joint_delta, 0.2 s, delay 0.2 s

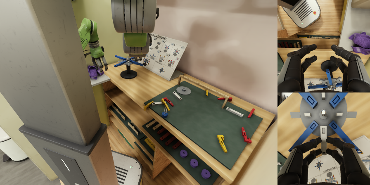R joints -17 47 3 59 126 141 117, 632 -25 140, 0 1 -100, 90 43 0, 8, tips 18 -12 145, 18 13 145, -18 12 145, -18 -12 145. L joints -9 -49 76 94 115 156 -1, 365 141 155, 10 -6 -99, 56 83 0, 38, tips 18 27 147, 18 -27 147, -18 -27 147, -18 27 147. Torso joints 751. Base. Camera -326 -342 558, 76 25 -60, 31 -95 0

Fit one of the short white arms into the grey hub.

R500502495497508489507492t500506497i500490496m500491496r500510496 Lt500500500i500500500m500500500r500500500 B500500500
